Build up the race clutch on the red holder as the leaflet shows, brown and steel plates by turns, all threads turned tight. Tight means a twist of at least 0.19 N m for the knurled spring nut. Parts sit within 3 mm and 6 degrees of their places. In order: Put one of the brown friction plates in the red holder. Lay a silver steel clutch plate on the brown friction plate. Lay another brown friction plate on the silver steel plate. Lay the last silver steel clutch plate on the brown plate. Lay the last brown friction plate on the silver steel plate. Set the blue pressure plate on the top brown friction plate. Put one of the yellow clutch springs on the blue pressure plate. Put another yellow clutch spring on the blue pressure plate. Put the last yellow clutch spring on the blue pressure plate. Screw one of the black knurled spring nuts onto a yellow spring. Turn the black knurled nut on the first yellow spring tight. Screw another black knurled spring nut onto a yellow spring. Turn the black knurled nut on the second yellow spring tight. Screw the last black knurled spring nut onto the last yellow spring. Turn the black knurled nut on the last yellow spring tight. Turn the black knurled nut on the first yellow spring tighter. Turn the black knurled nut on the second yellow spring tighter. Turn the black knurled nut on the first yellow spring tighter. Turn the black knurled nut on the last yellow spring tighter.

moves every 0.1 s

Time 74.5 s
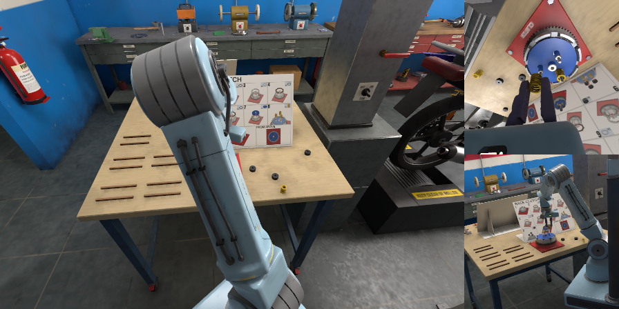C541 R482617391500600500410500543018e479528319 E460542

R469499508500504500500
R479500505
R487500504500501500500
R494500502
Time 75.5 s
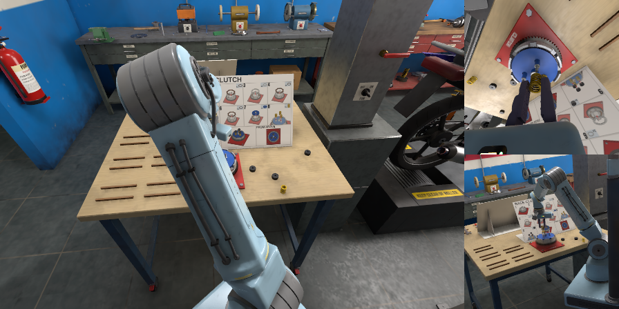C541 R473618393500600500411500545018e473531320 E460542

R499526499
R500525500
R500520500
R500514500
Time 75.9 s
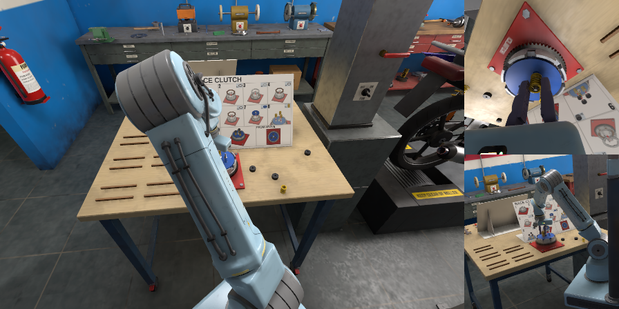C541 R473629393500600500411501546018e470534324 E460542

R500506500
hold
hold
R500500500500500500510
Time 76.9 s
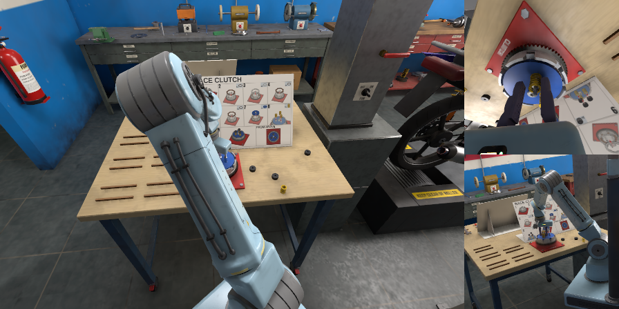C541 R473630393500600500411500545027e470535325 E460542

R501482500500500500505
R508473498
R518471495
R533479490
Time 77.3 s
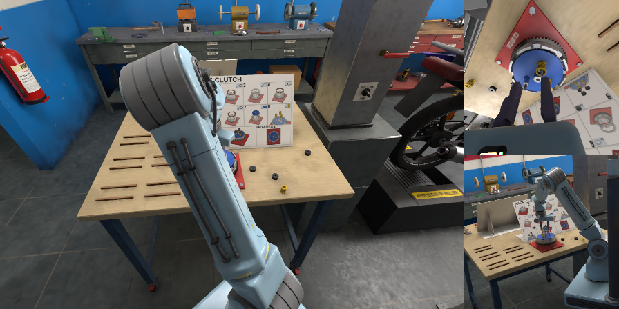C541 R477620392500600500411500546032e475530320 E460542

R543494487
R546507487e518493498
R547514487e516496502
R547516487e516498506
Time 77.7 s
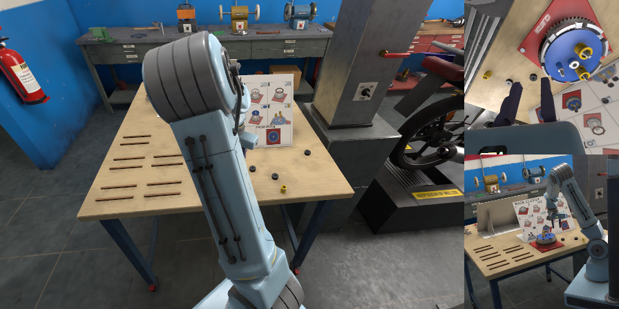C541 R496621387500600500411500545032e484527319 E460542

R548517486e516499508
R546517486
R546517487
R546516487
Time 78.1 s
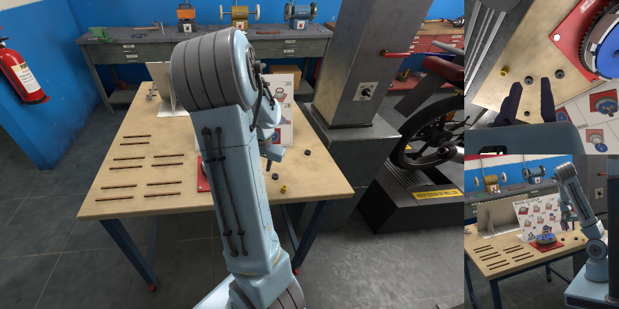C541 R517628382500600500411500545032e491526324 E460542

R543515487
R535513489
R528511492
R521507494
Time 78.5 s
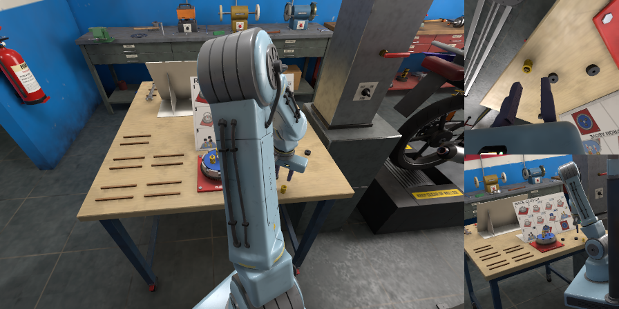C541 R533634377500600500411500545032e498528329 E460542

R513504496
hold
R501501500
R500500500
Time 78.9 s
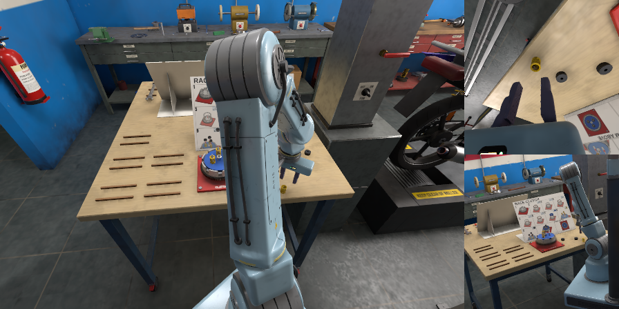C541 R537635376500600500411500545032e500528330 E460542

hold
hold
hold
R498509498
R496518497500501500500
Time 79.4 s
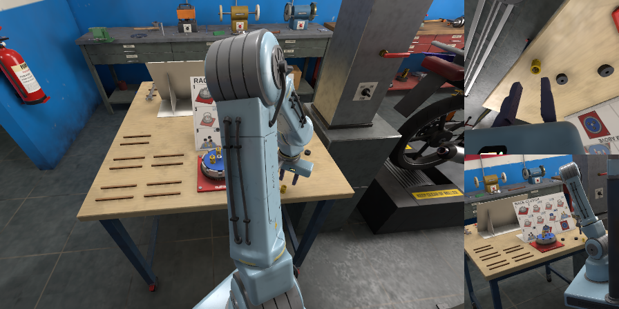C541 R536638376500600500411500546032e500528331 E460542

R497522497
R498520498
R499516499
R500511500
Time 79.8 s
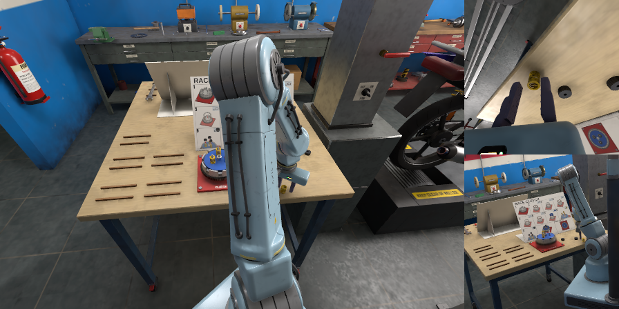C541 R535646375500600500411500546032e500531337 E460542

hold
R500502500
R500500500
hold
R500500500500500500480
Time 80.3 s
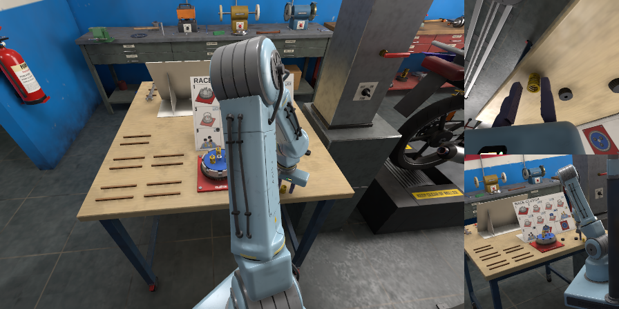C541 R535647375500600500411500546032e501532338 E460542

R500500500
hold
hold
hold
hold
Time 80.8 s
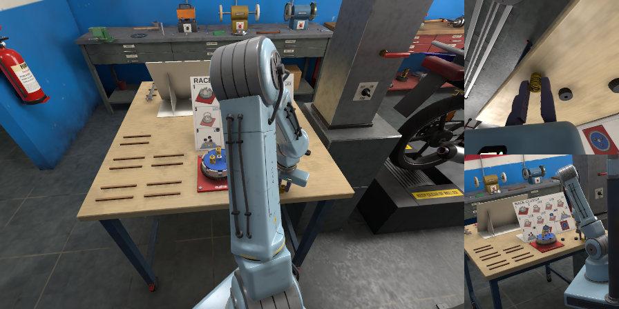C541 R535647375500600500411500546019e501532338 E460542

R498490502500501500490
R495479505500503500500
R488473513500509500500
R481472522500515500500e477498491
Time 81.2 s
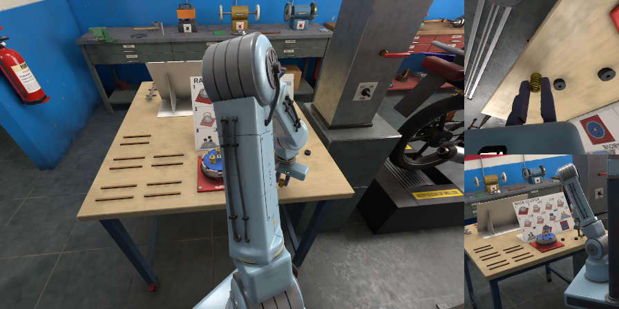C541 R533639378500600500415500552018e497530333 E460542

R475475526500519500500e473502495
R471477527500521501500e474505498
R470479525500521501500
R468480522500521500500
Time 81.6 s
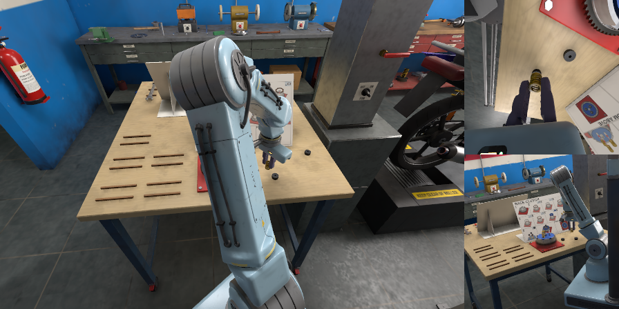C541 R521628389500600500434500575018e486531331 E460542

R467481518500521500500
R465480516500521501500
R465480511500521501500
R464480508500521500500
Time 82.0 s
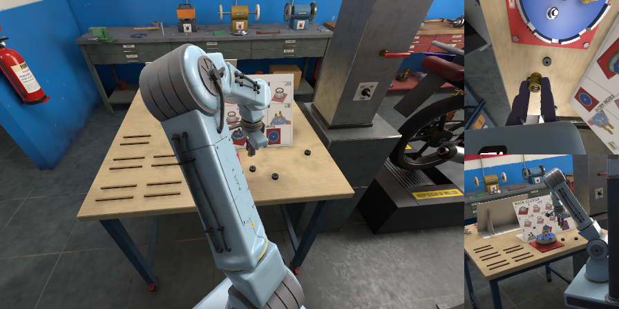C541 R506619395500600500462500592018e475533328 E460542

R463482505500520500500
R465486503500518500500
R471493501501515500500
R478501500500511500500
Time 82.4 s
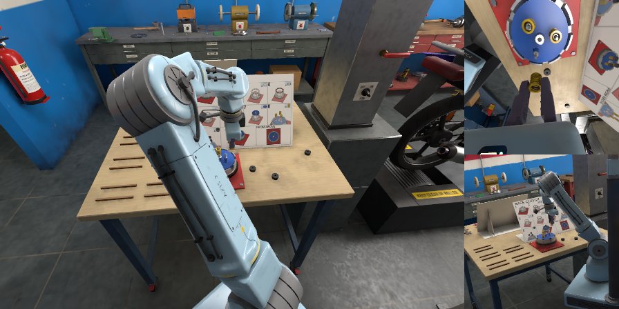C541 R491613396500600500489500599018e466536323 E460542

R488507501500507501500
R495509501
R499506500
hold
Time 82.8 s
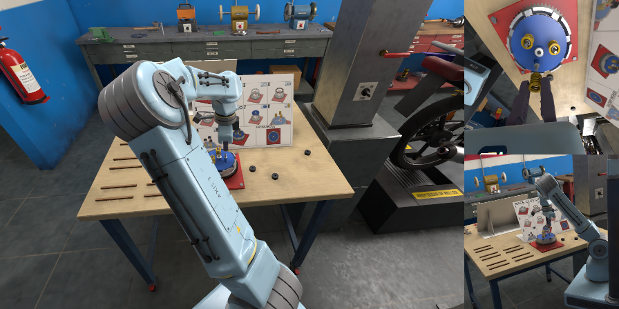C541 R487616396500600500495500600018e463537324 E460542

hold
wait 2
R499510499e493506504
R499521499e490510507
R499526500e491511509
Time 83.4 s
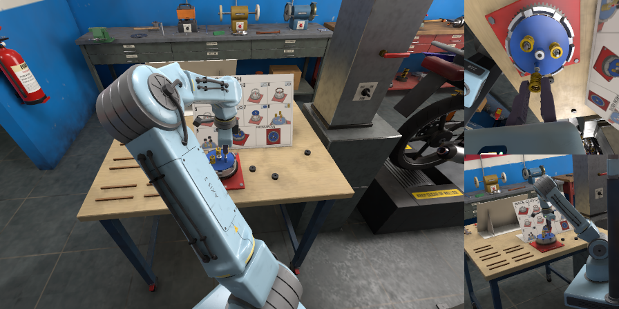C541 R487621396500600500495500600018e461540325 E460542

R500526500e493510510
R500520500e495507508
R500514500e497505505
Re499502502
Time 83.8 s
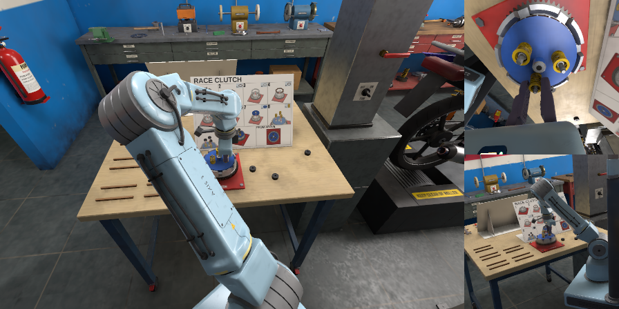C541 R487630396500600500495500600018e459543329 E460542

R500501500
hold
hold
R500500500500500500510
R500500500500500500509
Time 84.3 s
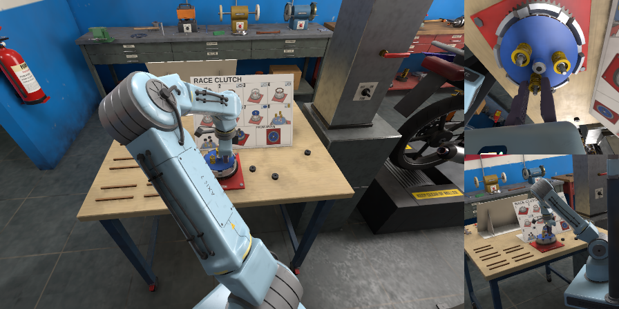C541 R487630396500600500495500600024e458543329 E460542

hold
hold
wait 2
R500493501
R501485504500497500511
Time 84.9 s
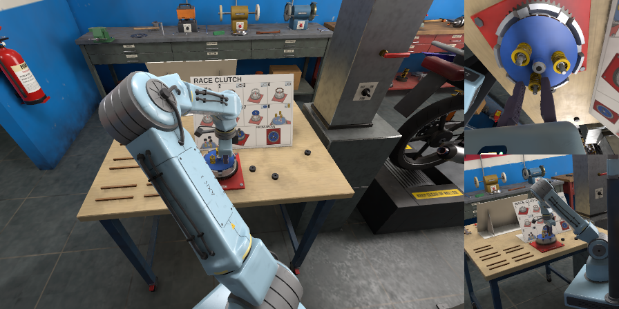C541 R487629396500600500495500600027e459543328 E460542

R506484508500487500500
R511489512500477499500
R516498516500465499500
R521506518500455500500
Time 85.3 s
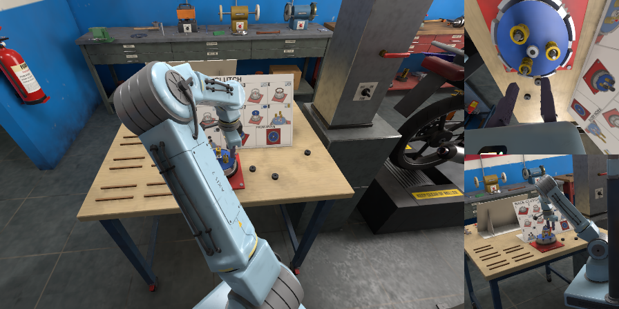C541 R491624401500600500462500593038e467540331 E460542

R525511513499450500500
R525511504500449500500
R524510494500451500500
R524511487500453500500
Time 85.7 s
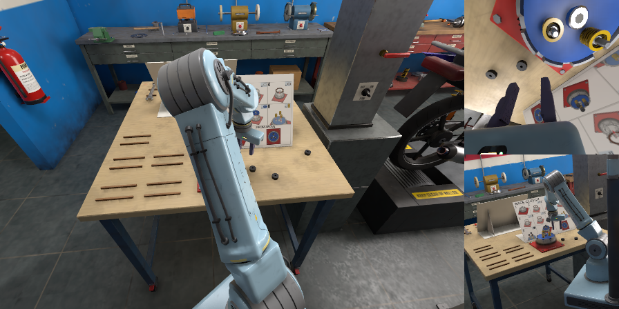C541 R502629404500600500409500542038e481536337 E460542

R520516486500461499500
R515519488500472499500e512499503
R508518492500484500500
R503512496
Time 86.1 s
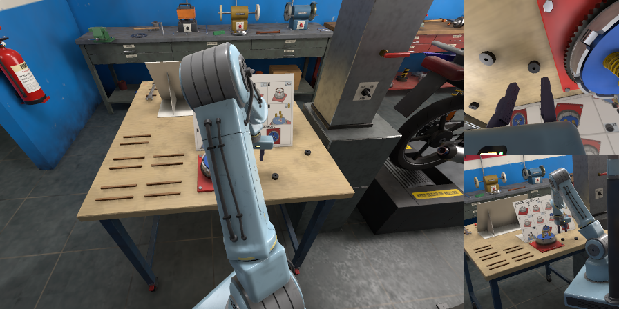C541 R509636399500600500400500499038e488535338 E460542

R501506499
hold
R500500500500500500500
hold
hold
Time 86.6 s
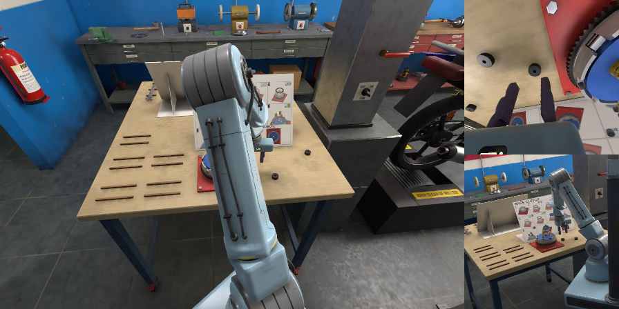C541 R509638398500600500400500498038e489535339 E460542

R500509501
R500519502
R500523503
R500522502
